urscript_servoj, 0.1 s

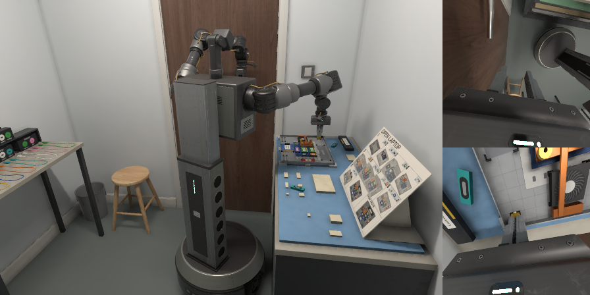R joints 99 33 -123 74 -65 14 -73, 607 -360 851, 1 0 -100, -43 90 -1, 3. L joints 133 15 -121 92 -71 41 94, 537 160 1123, 0 1 -100, -93 -37 -1, 38. Torso joints 698. Base. Camera -1061 -849 1509, 73 55 -40, 59 -81 -4
servoj([1.7343, 0.5824, -2.1393, 1.2988, -1.1361, 0.2492, -1.2766]) # right
rq_move(247) # right
servoj([2.3274, 0.2577, -2.1127, 1.6054, -1.2414, 0.7101, 1.6375]) # left
rq_move(168) # left
set_torso([0.698])
set_base([0.000, 0.000, 0.0000])

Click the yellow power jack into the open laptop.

servoj([1.7263, 0.5821, -2.1410, 1.2946, -1.1310, 0.2476, -1.2787]) # right
rq_move(239) # right
servoj([2.3274, 0.2559, -2.1135, 1.6027, -1.2418, 0.7113, 1.6361]) # left
set_base([0.000, 0.000, 0.0004])
